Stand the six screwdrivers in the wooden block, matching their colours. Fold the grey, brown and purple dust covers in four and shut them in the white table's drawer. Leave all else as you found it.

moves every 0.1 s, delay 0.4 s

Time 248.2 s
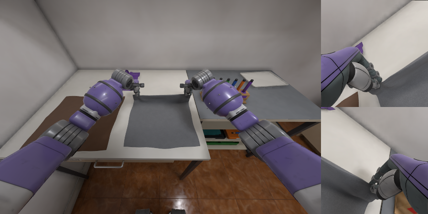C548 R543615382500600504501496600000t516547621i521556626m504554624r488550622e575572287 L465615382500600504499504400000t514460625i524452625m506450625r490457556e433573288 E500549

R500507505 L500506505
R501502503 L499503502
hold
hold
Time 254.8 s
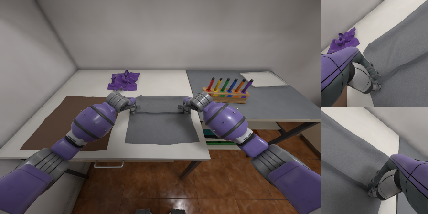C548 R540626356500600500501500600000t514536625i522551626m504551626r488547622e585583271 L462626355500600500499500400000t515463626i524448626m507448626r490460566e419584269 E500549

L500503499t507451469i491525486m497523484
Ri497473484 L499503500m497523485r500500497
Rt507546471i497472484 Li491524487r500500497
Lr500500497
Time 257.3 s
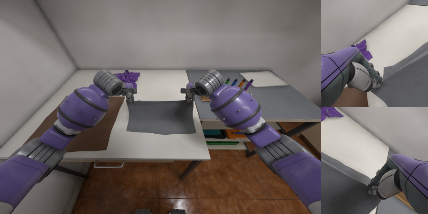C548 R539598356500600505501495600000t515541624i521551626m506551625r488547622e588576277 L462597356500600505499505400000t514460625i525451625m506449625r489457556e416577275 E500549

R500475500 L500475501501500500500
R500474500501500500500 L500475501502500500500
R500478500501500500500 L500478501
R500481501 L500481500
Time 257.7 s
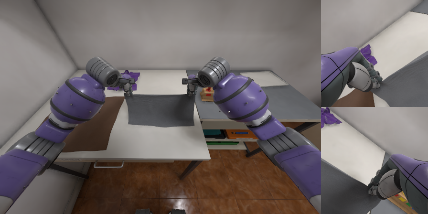C548 R539587356501600507501493600000t515541624i521551626m506551625r488547622e588571280 L462586356500600507500507400000t514460625i525451625m506449625r489457556e416573279 E500549

R500486500 L500486500
R500491500501500500500 L500491500501500500500
R500495500 L500495500
hold
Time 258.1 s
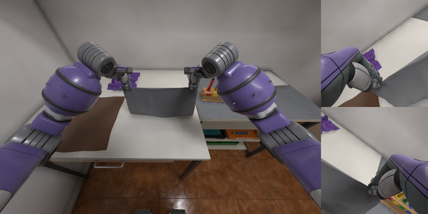C548 R539576356501600509501491600000t515540624i521551626m506551625r488547622e587567284 L462576357500600509500509400000t514460625i525451625m506449625r489457556e416569283 E500549

hold
hold
hold
hold
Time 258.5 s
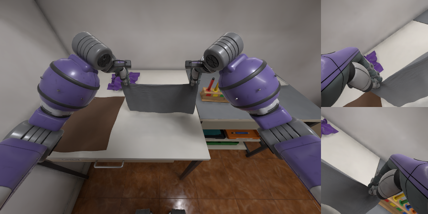C548 R539573356501600510501490600000t515540624i521551626m506551625r488547622e587566285 L462572356500599510500510401000t514460625i525451625m506449625r489457556e417568283 E500549

R500500507 L500500507
R500499514 L501499514
R500499520 L501499520
R500499524 L501499524500501500500
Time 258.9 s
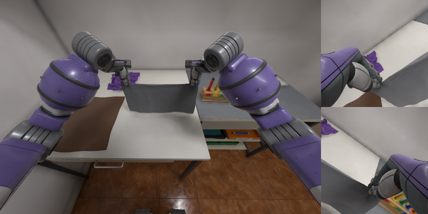C548 R539573356501600510501490600000t515540624i521551626m506551625r488547622e587566285 L462572356500599510500510401000t514460625i525451625m506449625r489457556e417568283 E500549

R500498525 L501498526
R500499523 L502499523
R500503514 L501503514
R499508501502500501500 L501508502502500500500
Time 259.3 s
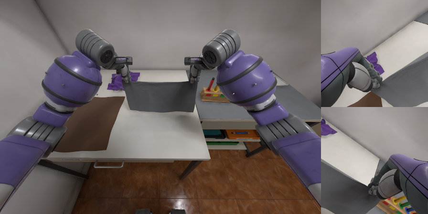C548 R539572363501600509501491600000t515540624i521551626m506551625r488547622e584564288 L462572363500600510500510400000t514460625i525452625m506449625r489457556e420566287 E500549

R499511488503500501500 L500511490503500499500
R500511480503500500500 L500512481503500500500
R500512477 L500513477502500500500
R500513477502500500500e514511484 L500513477502500500500
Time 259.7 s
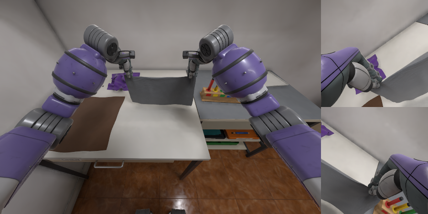C548 R539573370501600510501490600000t515540624i521551626m506551625r488547622e582563290 L463573371500600510499510400000t514459625i524452625m506449625r489457556e423565289 E500549

R500515478502500500500 L499514478502500500500
R500516479502500500500 L499516479502500500500e487510482
R500517481 L500517481
R500519482501500500500 L500519481501500500500
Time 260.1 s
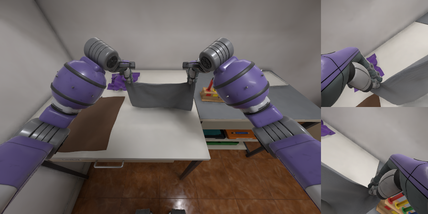C548 R538578362500599514501486599000t515540624i521551626m506551625r488547622e587569283 L463578363500599514499514401000t514459625i524452625m506449625r489457556e418571282 E500549

R500519482502500500500 L500519482502500500500
R500518482 L500518483
R500519482502500500500 L500519482502500500500
R500519483 L500519482
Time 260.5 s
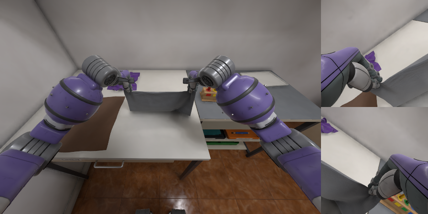C548 R539585353500599517501483599000t515540624i521551626m506551625r488547622e591574275 L463585354500599517499517401000t514460625i524452625m506449625r489457556e413576274 E500549

R500519482502500499500 L500519481502500500500
R500519482 L499519482502500500500
R500519482502500500500 L499519482502500500500
R500519482502500500500 L500519482502500500500
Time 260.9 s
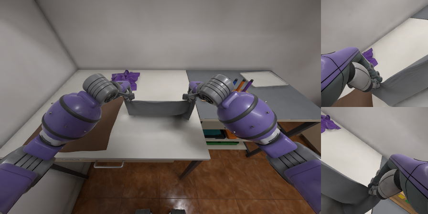C548 R539594346500598520501480598000t515540624i521551626m506551625r488547622e595579267 L463593347500598520499520402000t514460625i524452625m506449625r489457556e410580265 E500549

R500519481502500500500 L500518481502500500500
R500517481502500500500 L500518481502500500500
R500517480502500500500e508502480 L500517481502500500500
R500516480503500500500e508501480 L500516480503500500500
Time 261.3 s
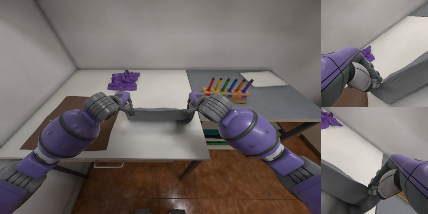C548 R539602338500597523501477597000t515540624i521551626m506551625r488547622e597582258 L463602339500597523499523403000t514460625i524452625m506449625r489457556e407584255 E500549

R500516480503500500500 L499516479503500500500
R499517479503500500500 L499517479503500500500
R500516479503500500500 L500516479503500500500e494499478
R500515479503500500500 L500515479503500500500
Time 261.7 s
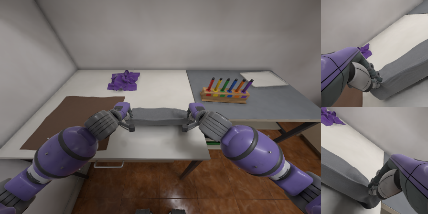C548 R539609330500597526501474597000t515540624i521551626m506551625r488547622e600583249 L463609330501597526499526403000t514460625i524452625m506449625r489457556e405585245 E500549

R500514478502500500500 L500514478
R500513478502500500500 L500513478502500500500
R500510480502500500500 L500510480
R500507483 L499507483501500500500
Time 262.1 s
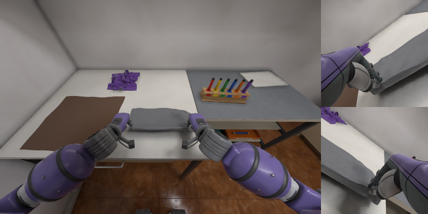C548 R539616321500595530501470595000t515540624i521551626m506551625r488547622e602585240 L463616321501595531499531405000t514460625i524452625m506449625r489457556e402585235 E500549

R500505487501500500500 L499505487501500500500
R500504490 L500504490
R500502495 L500502495
Re502499502
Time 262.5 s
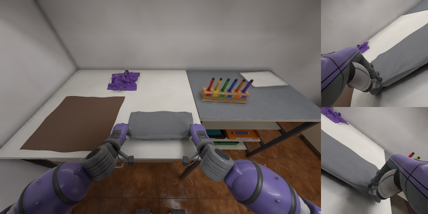C548 R538621312500594533501467594000t515540624i521551626m506551625r488547622e603585232 L463621312501594533499533406000t514460625i524452625m506449625r489457556e401585227 E500549

hold
hold
hold
Rt506540477i497476488m499490494r499502500 Lt507459476i493518490m498518489r501500501
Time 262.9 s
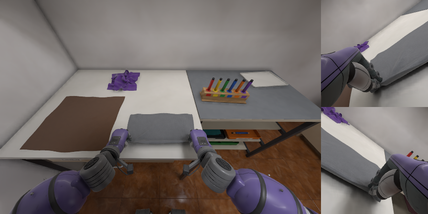C548 R538622308500594534501466594000t515540624i521551626m506551625r488547622e604584230 L462622309501594534499534406000t514460625i524452625m506449625r489457556e401584224 E500549

Rt503518491i499493496m499501498r499511501 Lt504481491i498503497m500503496r501501505
Rt501493499i500512500m499514500r500516500 Lt502507499i500486500m500487500r500500507
Rt501485500i500517500m501515501r500517500 Lt501515500i499485500m500483501r500502508
Rt502481501i499518499m501516501r501511499 Lt500519501i499481500m500483502r500502506
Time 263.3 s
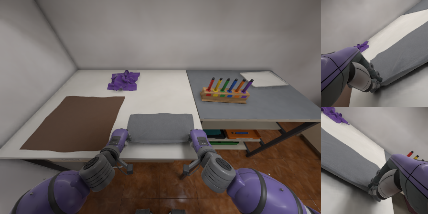C548 R538622308500594534501466594000t515540624i521551626m505551625r488547622e604584230 L462622309501594534499534406000t514460625i524452625m506449625r489457556e400584224 E500549

Rt500487501i499511500m500508501r500507499 Lt500513501i499488501m500491501
Rt500496500i500503500m500503500 Lt500504500i500495500m500498500
Ri500499500r500502500 Lm500501500
Rm500499500 Lt500499500
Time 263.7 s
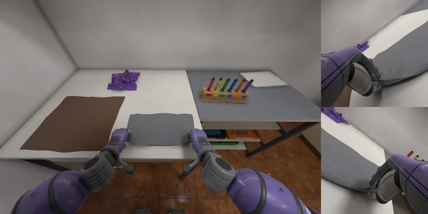C548 R538622308500594534501466594022t515529624i521566625m504566625r487565622e604584230 L462622309501594534499534406021t515471624i524436625m506433625r490459565e400584224 E500549

Li500501500m500501500
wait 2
R500494499t500496500i500504500m500504500r500504500 L500494499t500503500i500496500m500496500
R500487498t500495500i500506500m500506500r500506500 L500487498t500506500i500494500m500494500
R501481498499499500500 L499481498500501500500e493493507
R502477500498499500500 L498477500498502500500
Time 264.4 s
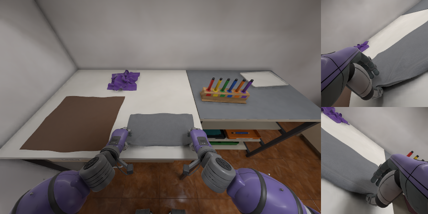C548 R538622308500594534501466594029t515525624i521569625m504568625r488569621e604584230 L462622309501594534499534406028t515475624i524432625m506432625r490460566e400584224 E500549

R505477506496497499500t500499500 L494477506496503501500
R509479513494495499500 L491480512494505501500
R511481516493494499500 L490481516493506501500
R511481516492494499500 L490481517492506501500
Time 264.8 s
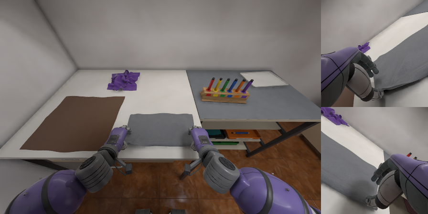C548 R539616307500594533500467594039t515520624i521574625m504574626r488574621e606582232 L462616308501594533498533406039t515480624i524426625m506426625r490460566e398582227 E500549

R511482516492494500500e513476521 L489482516492506501500
R511483516493494500500 L489483515492506501500
R509484514493495499500 L491485514493505501500
R508487512494496499500 L493487512495504500500
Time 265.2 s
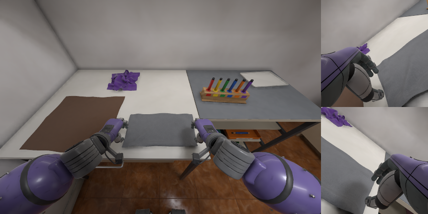C548 R543607312499597524492476597040t515520624i521575625m504574626r488575621e611574241 L458607313502597525491525404040t515481624i524426625m506426625r490460566e392574237 E500549

R506490509496496500500 L494490509496504500500
R504493506497497500500 L496492507497503500500
R502496503 L498496504
L499499501
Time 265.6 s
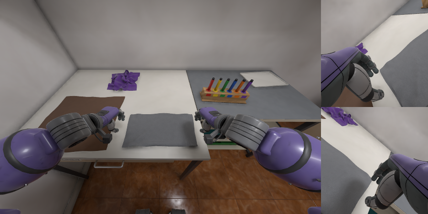C548 R547600319499599513484487598040t515520624i521575625m504574626r488575621e615567248 L454600319502599514483514402040t515481624i524426625m506426625r490460566e389567244 E500549

hold
hold
hold
Le506511497
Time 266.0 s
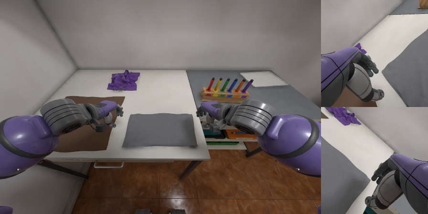C548 R548597321499600510481490598040t515520624i521575625m504574626r488575621e615565249 L453598321502599510479510403040t515481624i524426625m506426625r490460566e388565246 E500549

Le515525494
Le521532492
L500500500e524533493
Le528533493
Le531532494
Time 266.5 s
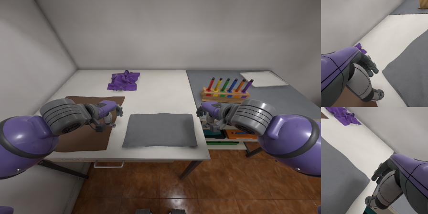C548 R548597321499600510481490598040t515520624i521575625m504574626r488575621e615565249 L453597321502599510479510403040t515481624i524426625m506426625r490460566e391571245 E500549

Le534531495
Le535527496
Le525517498
hold
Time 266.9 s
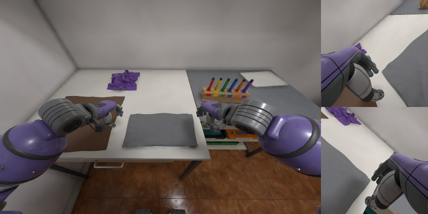C548 R548597321499599510481490598040t515520624i521575625m504574626r488575621e615565249 L453597321503599510479510403040t515481624i524426625m506426625r490460566e403585241 E500549

hold
hold
hold
hold
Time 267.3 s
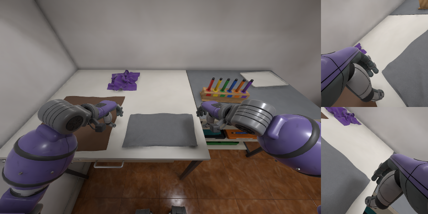C548 R548597321499599510481490598040t515520624i521575625m504574626r488575621e615565249 L452597321502599510479510403040t515481624i524426625m506426625r490460566e412593240 E500549

B500502501
B500507502
B500512504
B500517506
B500521507
B500525508
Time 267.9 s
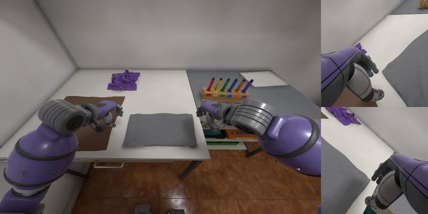C548 R548597321499599510481490598040t515520624i521575625m504574626r488575621e614565250 L452597321502599510479510403040t515481624i524426625m506426625r490460566e411592240 E500549

B500529509
B500532511
B500534512
B500535512
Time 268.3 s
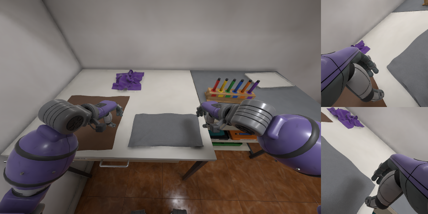C548 R548597321499600510481490598040t515520624i521575625m504574626r488575621e614565250 L452597321502599510479510403040t515481624i524426625m506426625r490460566e411592240 E500549

B500536512
B499537512
B499537512
B500536512
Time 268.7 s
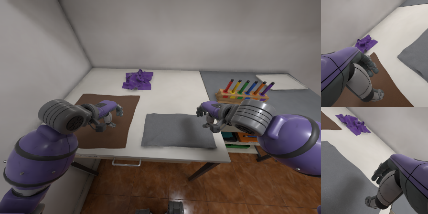C548 R548597321499600510481490598040t515520624i521575625m504574626r488575621e613565250 L453597321502599510479510403040t515481624i524426625m506426625r490460566e410592240 E500549

B500533511
B500532510
B500528509
B500525509
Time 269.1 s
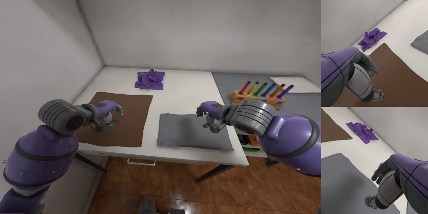C548 R548597321499600510481490598040t515520624i521575625m504574626r488575621e614565250 L453597321502599510479510403040t515481624i524426625m506426625r490460566e411592240 E500549

B500522508
B500517506
B500512504
B500508502
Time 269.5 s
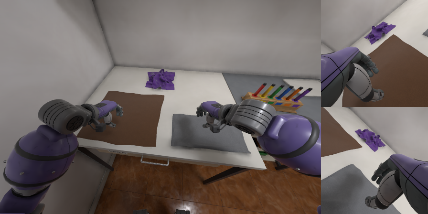C548 R549597321499600510481490598040t515520624i521575625m504574626r488575621e614565250 L453597321502599510479510403040t515481624i524426625m506426625r490460566e411592240 E500549

hold
hold
hold
hold
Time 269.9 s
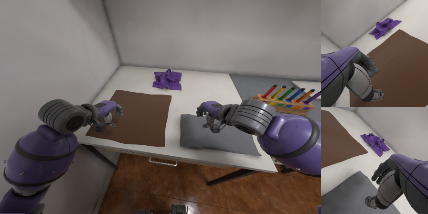C548 R548597321499600510481490598040t515520624i521575625m504574626r488575621e615565249 L453597321502599510479510403040t515481624i524426625m506426625r490460566e412592240 E500549

hold
hold
R493503504500502500500 L495503506
R486506509499503500500 L489506513499499500500
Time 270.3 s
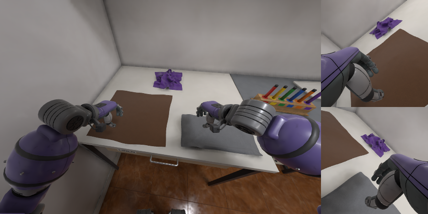C548 R548597321499600510481490598040t515520624i521575625m504574626r488575621e615565249 L452597321502599510479510403040t515481624i524426625m506426625r490460566e412592240 E500549

R479509513498504500500 L483509519498499500500
R476511516498506500500 L480511523498499500500
R474512517499507500500 L478511524
R474511516499506500500 L478511523499499501500
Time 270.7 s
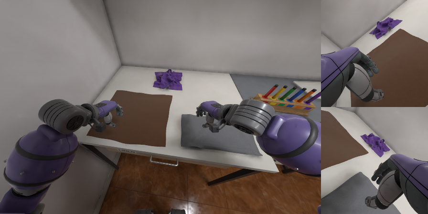C548 R546598322499600510483490598040t515520624i521575625m504574626r488575621e612569253 L451598323502599510480510403040t515481624i524426625m506426625r490460566e412592241 E500549

R474511516498506500500 L479511523498499501500
R474512516498506500500 L479512524498499500500
R474511516499506500500 L480511524499498500500
R474511516499506500500 L479511523499498501500
